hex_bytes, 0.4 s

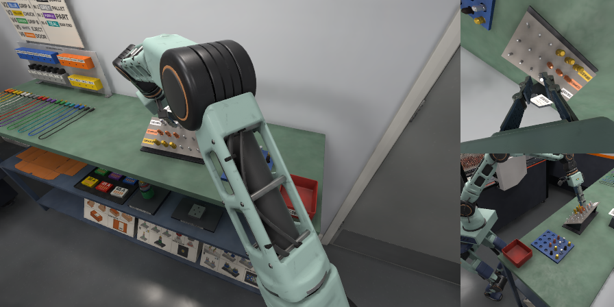R -194 415 661, 14 86 49, -78 40 -48, 27. Base. Camera 562, 0 66 75, 100 0 0

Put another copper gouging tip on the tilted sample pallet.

BDA5997C76A29468ABCDC800800800
